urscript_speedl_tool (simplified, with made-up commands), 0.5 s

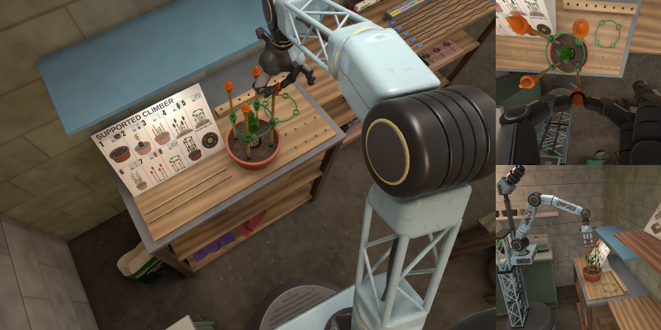R 64 753 609, 0 100 0, 84 0 54, 19, tips 0 -24 158, 30 103 173, 0 19 161, -30 97 175. Base. Camera 2051, -3 90 43, 100 3 0

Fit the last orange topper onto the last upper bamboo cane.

speedl(in_tool([-0.001, -0.002, 0.003, 0.00, 0.00, 0.02]), a=5)
rq_move(248)
set_thumb([0.000, 0.000, 0.000])
set_index([0.000, -0.014, 0.006])
set_middle([0.000, 0.000, 0.000])
set_ring([0.000, -0.004, 0.002])
set_base([0.000, 0.000, 0.000])
